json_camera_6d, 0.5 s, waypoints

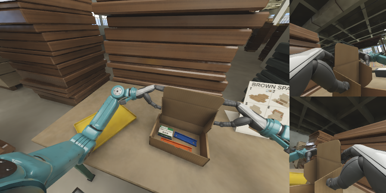R 287 75 398, -80 22 56, -16 -97 16, 54, tips 16 15 125, 21 84 126, 4 84 125. L 89 25 465, 79 62 2, -62 78 10, 54, tips 16 -15 125, 21 -84 126, 4 -85 125. Base. Head 24 37. Camera 1336, 0 -80 -59
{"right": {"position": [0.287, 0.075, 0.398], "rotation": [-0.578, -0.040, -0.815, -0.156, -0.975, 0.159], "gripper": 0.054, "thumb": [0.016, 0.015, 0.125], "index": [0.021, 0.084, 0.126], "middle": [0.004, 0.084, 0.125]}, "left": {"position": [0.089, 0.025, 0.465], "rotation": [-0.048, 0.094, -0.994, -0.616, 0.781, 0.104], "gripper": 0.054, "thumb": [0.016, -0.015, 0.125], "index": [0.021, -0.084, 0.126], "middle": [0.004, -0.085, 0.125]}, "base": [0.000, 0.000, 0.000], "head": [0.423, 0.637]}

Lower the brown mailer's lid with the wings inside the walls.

{"right": {"position": [0.275, 0.113, 0.393], "rotation": [-0.686, 0.173, -0.706, -0.239, -0.971, -0.006], "gripper": 0.070, "thumb": [0.016, 0.005, 0.125], "index": [0.021, 0.088, 0.126], "middle": [0.004, 0.087, 0.125]}, "left": {"position": [0.081, 0.062, 0.459], "rotation": [-0.009, 0.347, -0.938, -0.579, 0.762, 0.288], "gripper": 0.072, "thumb": [0.014, -0.001, 0.124], "index": [0.021, -0.089, 0.125], "middle": [0.004, -0.087, 0.125]}, "base": [0.000, 0.000, 0.000], "head": [0.423, 0.637]}
